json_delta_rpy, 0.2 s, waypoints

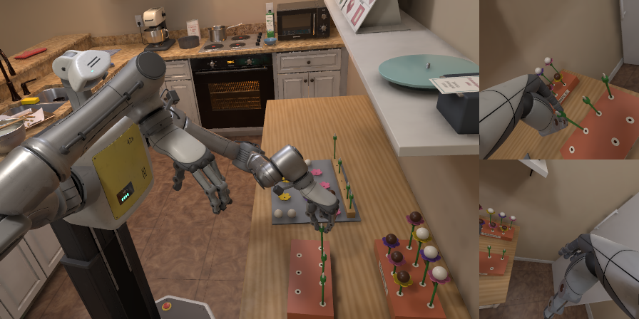R 464 -199 1348, 0 0 -100, 95 -32 0, 104, tips 9 -10 133, 25 112 135, 7 113 135, -11 113 131. L 676 94 1015, 0 0 -100, -98 20 0, 3, tips 16 -36 134, 17 -63 135, 7 -49 67, -11 -46 60. Base. Camera 754 -713 1776, -31 79 -53, 95 30 -11

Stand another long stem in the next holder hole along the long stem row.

{"right": {"position": {"x": -0.1, "y": 0.1, "z": 0.0}, "rotation": {"roll": -0.1, "pitch": 0.0, "yaw": 0.0}, "thumb": {"thumb_x": 0.0, "thumb_y": 0.1, "thumb_z": 0.0}, "index": {"index_x": 0.0, "index_y": -0.1, "index_z": 0.0}}, "left": {"position": {"x": 1.1, "y": 1.3, "z": -7.0}, "rotation": {"roll": -0.8, "pitch": 0.8, "yaw": 0.0}, "grip": 0.00, "thumb": {"thumb_x": 1.8, "thumb_y": -16.6, "thumb_z": -5.9}, "index": {"index_x": 3.3, "index_y": 17.0, "index_z": -6.1}, "middle": {"middle_x": -0.1, "middle_y": 0.5, "middle_z": 0.3}, "ring": {"ring_x": 0.0, "ring_y": 0.2, "ring_z": 0.3}}}
